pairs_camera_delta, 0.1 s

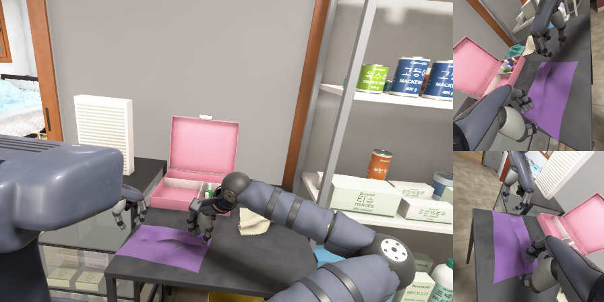R -74 238 707, -9 94 32, -65 -31 70, 27, tips 15 26 124, 24 68 125, 6 68 125, -10 40 66, -21 39 59. L -280 209 733, -9 94 33, -75 15 -64, 26, tips 15 -26 124, 24 -67 125, 6 -67 125, -10 -41 66, -22 -39 59. Base. Camera 545, 9 -94 -33

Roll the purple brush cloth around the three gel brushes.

R: position x=-12 y=+18 z=-2 rotation rx=-0.6 ry=+5.6 rz=+1.9 grip=+12 thumb thumb_x=+0 thumb_y=-6 thumb_z=+0 index index_x=+0 index_y=+6 index_z=+0 middle middle_x=+0 middle_y=+6 middle_z=+0 ring ring_x=+0 ring_y=+0 ring_z=-1 little little_x=+0 little_y=+0 little_z=+0 | L: position x=+6 y=+18 z=-1 rotation rx=+0.5 ry=-5.6 rz=-1.9 grip=+12 thumb thumb_x=+0 thumb_y=+6 thumb_z=+0 index index_x=+0 index_y=-6 index_z=+0 middle middle_x=+0 middle_y=-6 middle_z=+0 ring ring_x=+0 ring_y=+0 ring_z=+0 little little_x=+1 little_y=+0 little_z=-1
